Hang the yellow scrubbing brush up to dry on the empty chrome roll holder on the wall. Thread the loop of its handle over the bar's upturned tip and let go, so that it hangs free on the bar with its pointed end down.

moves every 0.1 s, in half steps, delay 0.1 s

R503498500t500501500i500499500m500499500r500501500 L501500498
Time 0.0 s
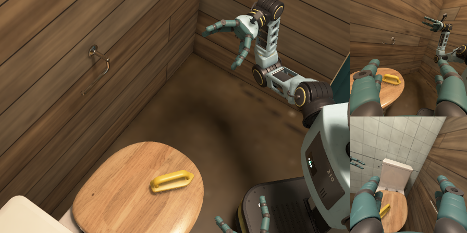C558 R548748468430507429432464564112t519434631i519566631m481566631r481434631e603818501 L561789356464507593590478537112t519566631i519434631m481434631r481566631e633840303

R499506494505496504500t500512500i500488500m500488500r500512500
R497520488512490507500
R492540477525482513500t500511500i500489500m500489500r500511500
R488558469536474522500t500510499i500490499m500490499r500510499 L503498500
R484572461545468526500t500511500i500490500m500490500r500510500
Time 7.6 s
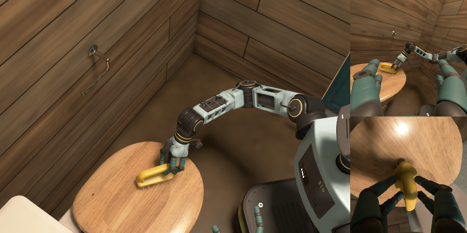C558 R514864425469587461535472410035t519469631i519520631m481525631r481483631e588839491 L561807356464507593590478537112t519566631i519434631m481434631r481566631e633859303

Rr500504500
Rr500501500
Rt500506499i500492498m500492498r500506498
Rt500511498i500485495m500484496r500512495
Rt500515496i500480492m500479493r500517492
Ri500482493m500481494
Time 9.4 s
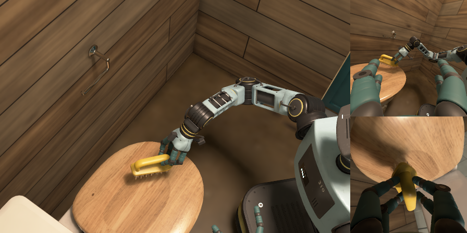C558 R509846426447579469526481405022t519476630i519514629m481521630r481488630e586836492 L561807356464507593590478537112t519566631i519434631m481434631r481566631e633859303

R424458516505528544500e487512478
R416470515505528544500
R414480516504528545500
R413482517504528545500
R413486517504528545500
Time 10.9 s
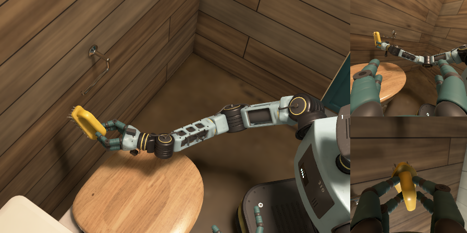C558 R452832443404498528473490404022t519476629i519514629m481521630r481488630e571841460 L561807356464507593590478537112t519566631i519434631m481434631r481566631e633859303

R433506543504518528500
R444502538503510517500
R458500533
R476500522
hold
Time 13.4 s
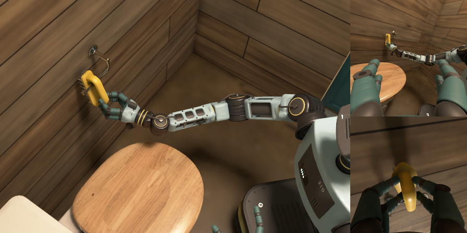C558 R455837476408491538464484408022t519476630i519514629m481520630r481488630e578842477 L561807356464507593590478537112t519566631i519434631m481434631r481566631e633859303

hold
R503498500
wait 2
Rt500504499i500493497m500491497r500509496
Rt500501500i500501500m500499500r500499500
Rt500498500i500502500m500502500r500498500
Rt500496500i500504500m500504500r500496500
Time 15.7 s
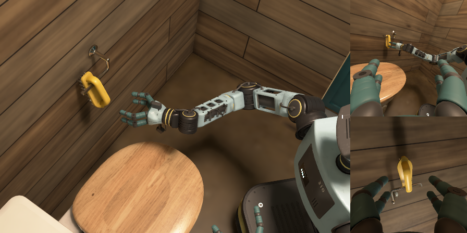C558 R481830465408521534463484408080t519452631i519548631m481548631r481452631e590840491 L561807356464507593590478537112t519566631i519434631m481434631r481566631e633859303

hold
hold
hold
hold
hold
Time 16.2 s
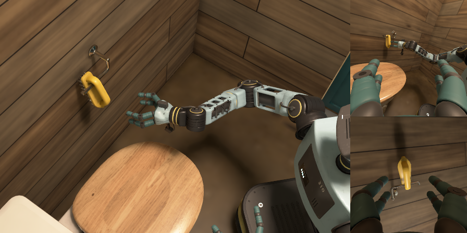C558 R484827464409524533463485408080t519452631i519548631m481548631r481452631e590840492 L561807356464507593590478537112t519566631i519434631m481434631r481566631e633859303

hold
hold
hold
hold
hold
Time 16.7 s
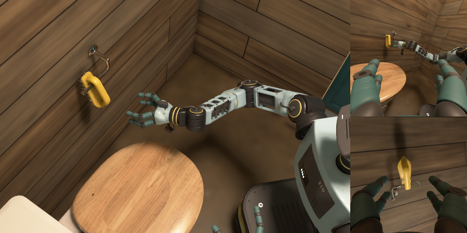C558 R484828464409524533463485408080t519452631i519548631m481548631r481452631e590840492 L561807356464507593590478537112t519566631i519434631m481434631r481566631e633859303

done
